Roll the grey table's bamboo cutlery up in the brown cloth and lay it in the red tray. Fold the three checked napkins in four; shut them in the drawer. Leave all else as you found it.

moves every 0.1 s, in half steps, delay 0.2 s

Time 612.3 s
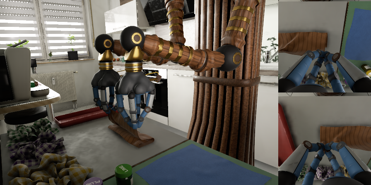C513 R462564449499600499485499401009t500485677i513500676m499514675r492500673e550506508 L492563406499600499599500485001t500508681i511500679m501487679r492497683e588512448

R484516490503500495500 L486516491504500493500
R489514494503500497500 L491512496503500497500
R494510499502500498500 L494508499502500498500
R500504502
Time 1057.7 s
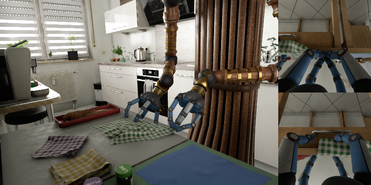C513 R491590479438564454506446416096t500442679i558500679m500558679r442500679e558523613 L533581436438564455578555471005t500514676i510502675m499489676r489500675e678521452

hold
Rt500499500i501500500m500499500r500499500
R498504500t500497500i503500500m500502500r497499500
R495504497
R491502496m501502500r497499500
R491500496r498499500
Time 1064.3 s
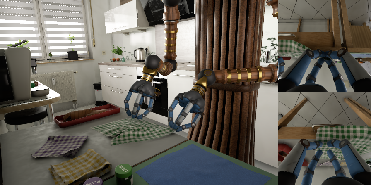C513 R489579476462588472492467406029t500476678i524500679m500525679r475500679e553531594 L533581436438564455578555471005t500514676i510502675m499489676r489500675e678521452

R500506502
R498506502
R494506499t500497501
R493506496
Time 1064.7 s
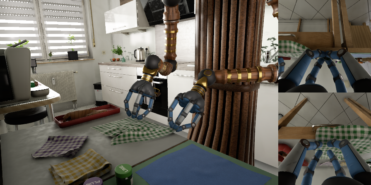C513 R489579476462588472492467406028t500477678i524500679m500525679r475500679e553531594 L533581436438564455578555471005t500514676i510502675m499489676r489500675e678521452

R491504494i501499500
R491502496t500496502
R491502496
R489502496
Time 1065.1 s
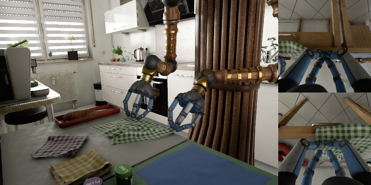C513 R488579474463588472492467406029t500476678i525500679m500525679r475500679e553531592 L533581436438564455578555471005t500514676i510502675m499489676r489500675e678521452

R489502496
R489502496
R491502496i500501500
R491502496
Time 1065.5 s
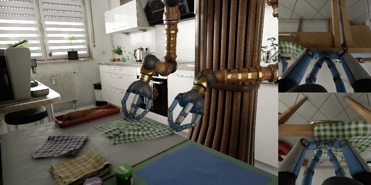C513 R485579473463588472492467406030t500475679i525499679m500525679r475500679e553532589 L533581436438564455578555471005t500514676i510502675m499489676r489500675e678521452

hold
hold
hold
hold
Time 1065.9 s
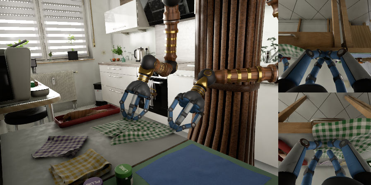C513 R484579472463588472492467406031t500475679i525500679m500525679r475500679e553532588 L532581436438564455578555471005t500514676i510502675m499489676r489500675e678521452

Rt500499501
hold
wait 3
R502498502
R502492502
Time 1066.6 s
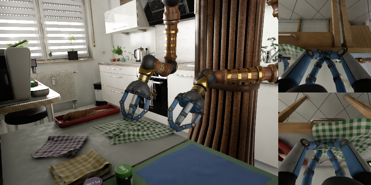C513 R484579472462588472492467406030t500475679i525500679m500525679r475500679e553532588 L533581436438564455578555471005t500514676i510502675m499489676r489500675e678521452

R501486504498500502500t500500499
R503480507t500499499i502500500m500502500r498500500
R506480509497500503500t500494499i507500500m500508500r492500500
R510484510497500503500t500488500i513500500m500513500r487500500
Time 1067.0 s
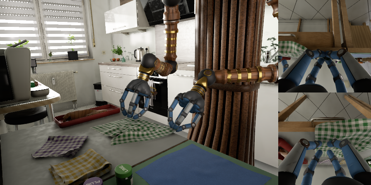C513 R484576472462588471492466406031t500474679i525500679m500525679r475500679e553532588 L532581436438564455578555471005t500514676i510502675m499489676r489500675e678521452

R514486513497500503500t500484500i517500500m500517500r483500500
R517486518497500505500t500483500i518500500m500518500r482500500
R520490521497500505500t500483500i518500500m500519500r481500500
R524490521495500505500t500483500i518500500m500519500r481500500
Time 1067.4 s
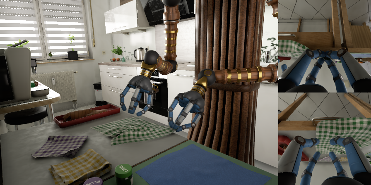C513 R487572474460586469493464407060t500459679i539500679m500539679r461500679e553531592 L532581436438564455578555471005t500514676i510502675m499489676r489500675e678521452

R526492524495500505500t500485500i516500500m500516500r484500500
R526496524497500505500
R524498523497500505500m500505500
R524500523497500505500
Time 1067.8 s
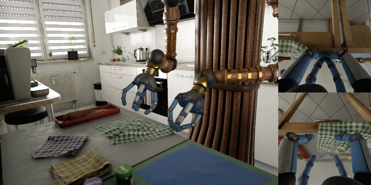C513 R492570479456583467495461408102t500439679i560500679m500560679r440500679e555529601 L533581436438564455578555471005t500514676i510502675m499489676r489500675e678521452

R526504524494500507500r499500500
R526508522492500509500
R526512524492500510500e499484533
R523516525492500510500
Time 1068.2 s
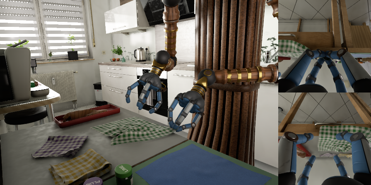C513 R498570483451579463497457410108t500436679i563500679m500563679r437500679e557524612 L533581436438564455578555471005t500514676i510502675m499489676r489500675e678521452

R522522521492500510500
R519522518492500510500
R512522513494500509500
R505526507494500507500
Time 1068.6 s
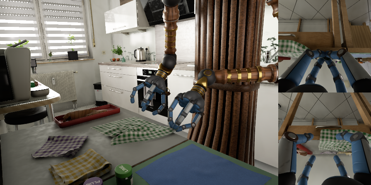C513 R502573488445573459501451413108t500436679i563500679m500563679r437500679e558519621 L533581436438564455578555471005t500514676i510502675m499489676r489500675e678521452

R502530502495500505500
R501536504497500505500
R501536504497500505500
R502536502495500505500
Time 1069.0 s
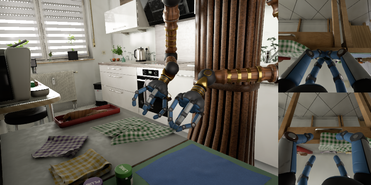C513 R503578488442569457503449414108t500436679i563500679m500563679r437500679e560518623 L532581436438564455578555471005t500514676i510502675m499489676r489500675e678521452

R500534502495500505500
R498528502497500503500e493510486
R494518499498498502500
R491512494
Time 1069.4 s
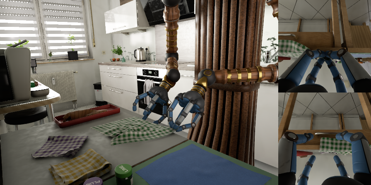C513 R502586488439565455505446416108t500436679i563500679m500563679r437500679e562518622 L533581436438564455578555471005t500514676i510502675m499489676r489500675e678521452

R486508491500500500500
R482504488
R484502490
R489502496
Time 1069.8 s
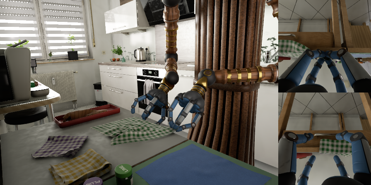C513 R499588485439564454506446416108t500436679i563500679m500563679r437500679e560520620 L533581436438564455578555471005t500514676i510502675m499489676r489500675e678521452

R496502499
hold
R500502502
hold
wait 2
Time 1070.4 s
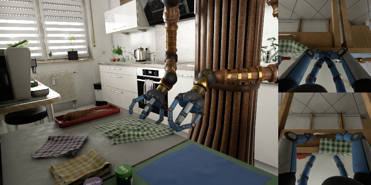C513 R497588484439565454506446416108t500436679i563500679m500563679r437500679e560520618 L533581436438564455578555471005t500514676i510502675m499489676r489500675e678521452

R507498508
R514494513
R519488516500500502500
R521480517
R514470511503502497500
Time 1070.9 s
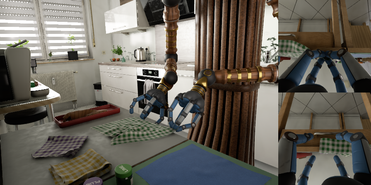C513 R499587485439565454506446416108t500436679i563500679m500563679r437500679e560519620 L532581436438564455578555471005t500514676i510502675m499489676r489500675e678521452

R505460503506502491500
R500454498509500488500
R499452496509500486500e478520469
R495462493511500486500
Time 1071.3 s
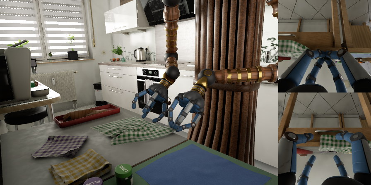C513 R502580487440567456504448415108t500436679i563500679m500563679r437500679e561518622 L533581436438564454578555471005t500514676i510502675m499489676r489500675e678521452

R492474490512500484500
R483480482514500483500
R477484475514500481500
R470486467514502481500
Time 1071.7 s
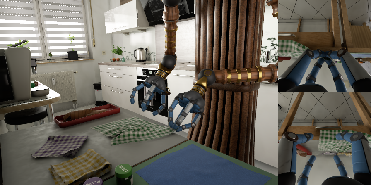C513 R501572486449577462498455411108t500436679i563500679m500563679r437500679e557521617 L532581436438564454578555471005t500514676i510502675m499489676r489500675e678521452

R465488464514502483500
R462488459514500481500
R460490459514500481500
R460494459514500483500
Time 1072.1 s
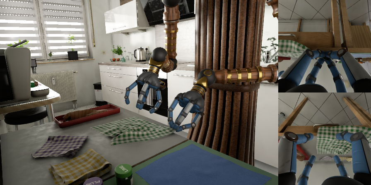C513 R495569479461587471492466406108t500436679i563500679m500563679r437500679e555530598 L532581436438564455578555471005t500514676i510502675m499489676r489500675e678521452

R461498461514500483500
R464500466512502482500
R464504468511502486500
R462508467511500488500
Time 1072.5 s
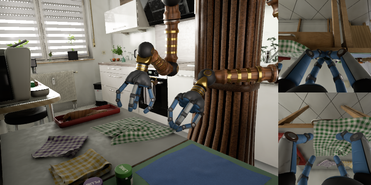C513 R487567469474595481489477403108t500436679i563500679m500563679r437500679e551535572 L532581436438564455578555471005t500514676i510502675m499489676r489500675e678521452

R462512465511500486500
R462516467509500486500
R463518470509500488500
R469520475511500488500
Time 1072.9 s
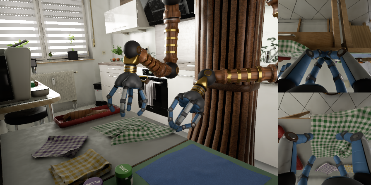C513 R479569461486598490486488402108t500436679i563500679m500563679r437500679e547534551 L533581436438564454578555471005t500514676i510502675m499489676r489500675e678521452

R476522480511500488500
R484526488506502491500
R491528494503502495500
R494524499
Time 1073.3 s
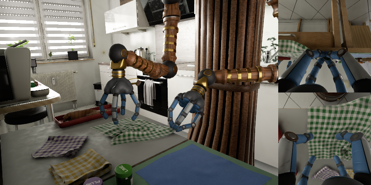C513 R472574455496600498486497401108t500436679i563500679m500563679r437500679e541531535 L532581436438564454578555471005t500514676i510502675m499489676r489500675e678521452

R498518502500500500500
R500512502
hold
hold
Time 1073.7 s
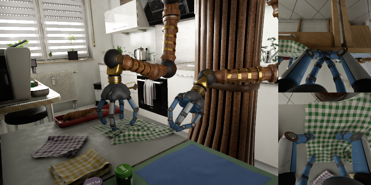C513 R470579454499600500485500401108t500436679i563500679m500563679r437500679e540530532 L532581436438564454578555471005t500514676i510502675m499489676r489500675e678521452

hold
R501504504
R501508504
R502510502
R502510502
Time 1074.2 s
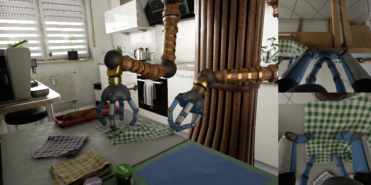C513 R470580454499600500485500401108t500436679i563500679m500563679r437500679e540530532 L533581436438564455578555471005t500514676i510502675m499489676r489500675e678521452

R502508502
R500506502
R500508502500500500500
Ri501500501
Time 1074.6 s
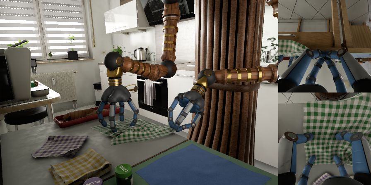C513 R471581454499600500485500401108t500436679i563500678m500563679r437500679e540530533 L533581436438564455578555471005t500514676i510502675m499489676r489500675e678521452

R501506504m500501500
Ri502500501
R498506502
R494506499m500501500
R491506496
R491506496r499501500
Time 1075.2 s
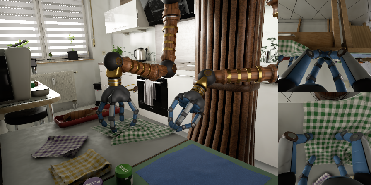C513 R470581454500600500485500401108t500436679i563499679m500563679r437500679e540530532 L533581436438564455578555471005t500514676i510502675m499489676r489500675e678521452

R491506496m500501500
R489506496i500502500
R489506496i499503501
R491506496r498501501
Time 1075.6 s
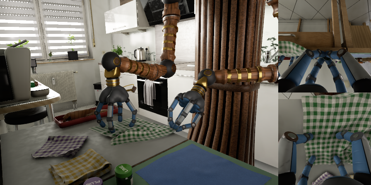C513 R469581452500600500485500401108t500436679i566498679m500564679r437500679e539529530 L533581436438564455578555471005t500514676i510502675m499489676r489500675e678521452

R491506496
R489506496i497503500
R493506496
R496506499i496503500
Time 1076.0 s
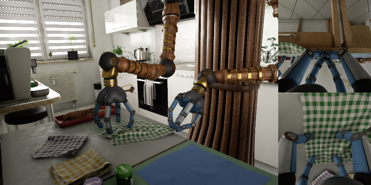C513 R466581451501600500485500401109t500436679i566499679m500564679r437500679e537528528 L533581436438564454578555471005t500514676i510502675m499489676r489500675e678521452

hold
Rr497501500
Ri497501500
hold
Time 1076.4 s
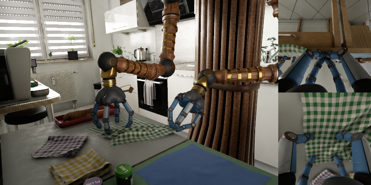C513 R465581450500600500485500401109t500436679i565501679m500564679r437500679e537528527 L532581436438564455578555471005t500514676i510502675m499488676r489500675e678521452

hold
Ri497500500r499500500
hold
R502500502500500500500
R501496504i497500500
R499492506499500504500i500499500r500500501
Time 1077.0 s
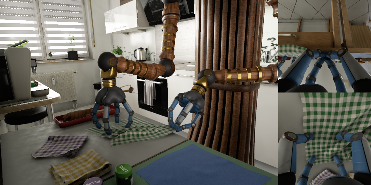C513 R465581450500600500485500401109t500436679i564501679m500564679r435500679e537528527 L532581436438564455578555471005t500514676i510502675m499488676r489500675e678521452

R501482506i501499500r501500500
R505472507497500503500i502499500
R507470508497500505500
R508472510496500507500
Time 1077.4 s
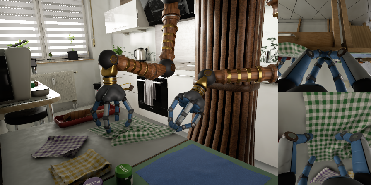C513 R465578450499600499485499401109t500436679i562500679m500564679r435500679e537528527 L532581436438564455578555471005t500514676i510502675m499489676r489500675e678521452

R513478515494500509500
R520484523492500509500
R525486528492500510500
R528488531492500510500
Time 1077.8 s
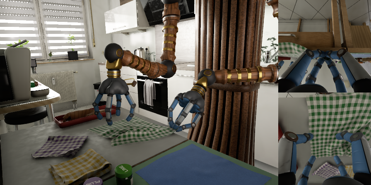C513 R468571453492599494486493401109t500436679i563500679m500564679r436500679e541531535 L532581436438564455578555471005t500514676i510502675m499489676r489500675e678521452

R534490534492500510500
R538492535492500510500
R537494537492500510500
R537496538492500510500
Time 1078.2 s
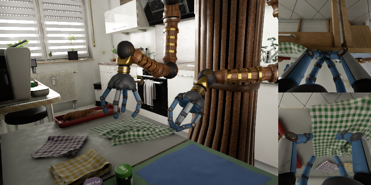C513 R475568460483598488486485402109t500436679i564500679m500564679r436500679e546534550 L533581436438564455578555471005t500514676i510502675m499489676r489500675e678521452

R537496538491500512500
R537498538491500512500
R535502536492500510500
R533504536489500512500
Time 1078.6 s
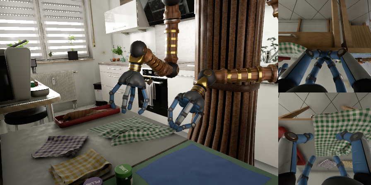C513 R482567467475595482488479403109t500436679i564500679m500564679r436500679e550535563 L533581436438564455578555471005t500514676i510502675m499489676r489500675e678521452

R533506536489500514500
R535508538488500516500
R537510538488498516500e506482579
R535512538488498516500
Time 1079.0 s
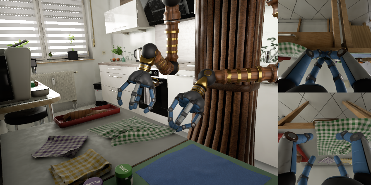C513 R489567474465590475490470405109t500436679i564500679m500564679r436500679e554534583 L532581436438564455578555471005t500514676i510502675m499489676r489500675e678521452

R533514536488500516500
R532516533489500514500
R528516531486500516500
R525518528486500516500
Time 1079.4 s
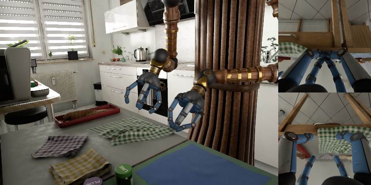C513 R497570482453582467496460408109t500436679i564500679m500564679r436500679e558526607 L533581436438564455578555471005t500514676i510502675m499489676r489500675e678521452

R521524525489500514500
R516532522489500514500
R513540517489500514500
R510544512489500514500
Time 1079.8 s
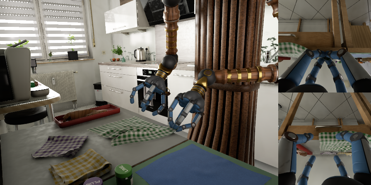C513 R502574487444573460500452412109t500436679i564500679m500564679r436500679e561520619 L533581436438564455578555471005t500514676i510502675m499489676r489500675e678521452

R505548507492498510500e501502496
R501552504494498507500e495508487
R494542499497500503500
R485526493498500502500
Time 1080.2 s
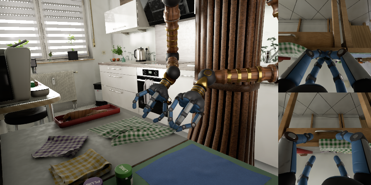C513 R503585488439565455505446416109t500436679i564500679m500564679r436500679e563518622 L533581436438564455578555471005t500514676i510502675m499489676r489500675e678521452

R477514485
R468508479500500500500
R464504476
R464502476
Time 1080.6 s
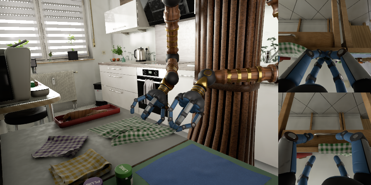C513 R499588485438564454506446416109t500436679i564500679m500564679r436500679e562520619 L533581436438564455578555471005t500514676i510502675m499489676r489500675e678521452

R470500479
R473500482
R480502488
R486500491
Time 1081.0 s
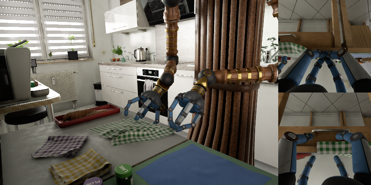C513 R491588479438564455506446416109t500436679i564500679m500564679r436500679e560523613 L532581436438564455578555471005t500514676i510502675m499489676r489500675e678521452

R493500496
hold
hold
R500498500t500501500i499500500m500499500r501500500
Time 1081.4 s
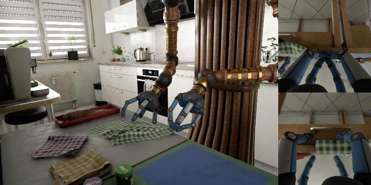C513 R488588477438564455506446416109t500436679i564500679m500564679r436500679e559525610 L532581436438564455578555471005t500514676i510502675m499489676r489500675e678521452

R500492500t500502500i498500500m500498500r502500500
R502492502t500506499i491500499m500492499r509500499
R503494505t500505500i495500500m500496500r505500500
R505494505t500505500i495500500m500496500r505500500
R507494506t500501500
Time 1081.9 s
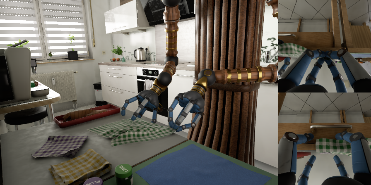C513 R488587477438564455505446416104t500439679i561500679m500562678r439500679e559525610 L532581436438564455578555471005t500514676i510502675m499489676r489500675e678521452

R509496508t500505499i491500499m500491499r509500499
R512498511t500504500i496500500m500496500r504500500
R514500513t500504500i496500500m500496500r504500500e494500499
R512500513t500504501i502500501m500497501r504500501e492502498
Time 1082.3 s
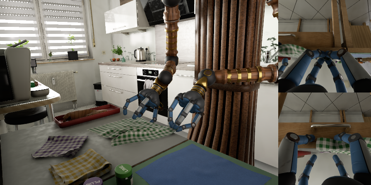C513 R490585478438564455506446416090t500445678i553500678m500555678r447500678e560524612 L533581436438564455578555471005t500514676i510502675m499489676r489500675e678521452

R510498510t500504500
R509496508t500504500m500496500r505500500
R507494508t500505500m500495500
R507494508m500495500r505500500
